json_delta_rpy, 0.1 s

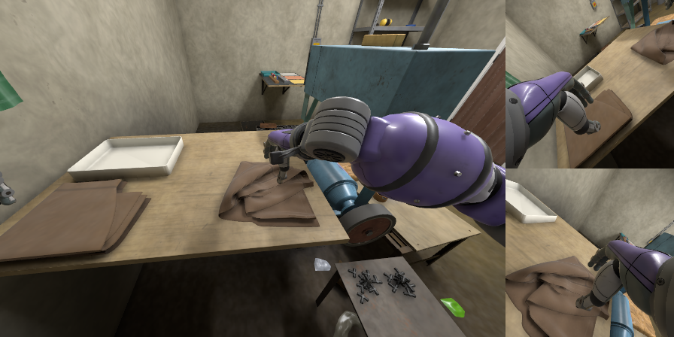R 554 -55 162, 25 7 -97, 92 28 26, 69, tips 15 4 124, 21 89 125, 4 89 126, -12 90 122. L 366 422 209, 16 -2 -99, -98 13 -16, 40, tips 15 -19 125, 21 -74 125, 4 -74 125, -12 -75 122. Base. Head 0 37. Camera 200 0 422, 80 0 -60, 0 -100 0

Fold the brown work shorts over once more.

{"right": {"position": {"x": 0.2, "y": 1.7, "z": -2.4}, "rotation": {"roll": 0.2, "pitch": -0.8, "yaw": 0.0}, "thumb": {"thumb_x": 0.0, "thumb_y": 1.0, "thumb_z": 0.0}}}
